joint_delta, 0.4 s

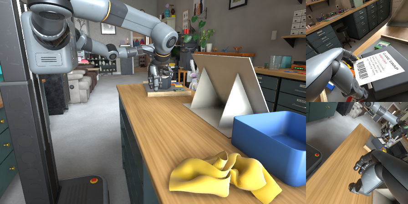R joints 47 97 -50 120 129 -59 -61, 460 -262 937, 0 0 -100, 7 100 0, 37, tips 17 20 124, 26 73 124, 6 73 125, -15 73 121. L joints 54 40 -8 41 74 -78 -32, 706 366 881, -15 -30 -94, -89 47 -1, 81, tips 17 2 123, 28 -96 124, 6 -96 124, -17 -95 121. Torso joints 614. Base. Camera 250 -1027 1096, 25 93 -27, 97 -26 -1

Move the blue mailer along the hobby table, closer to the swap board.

R500501500500501500500501t500500500i500500500m500501500r500500500 L452491507560495510525499t500499500i500501500m500501499r500500500 B500500500
